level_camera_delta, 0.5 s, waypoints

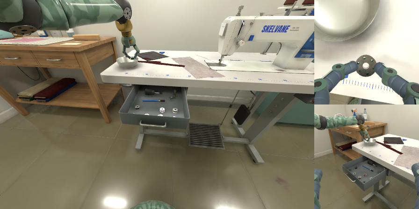R 319 -48 45, -67 7 73, 73 -4 68, 83, tips 0 -50 96, 0 49 97. L -116 131 521, 0 92 40, 100 0 2, 15, tips 0 12 96, 0 -13 96. Camera 309, 0 62 78, 100 0 0

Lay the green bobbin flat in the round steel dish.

R500500500500500500500 L457502576501488501486t500491496i500516493
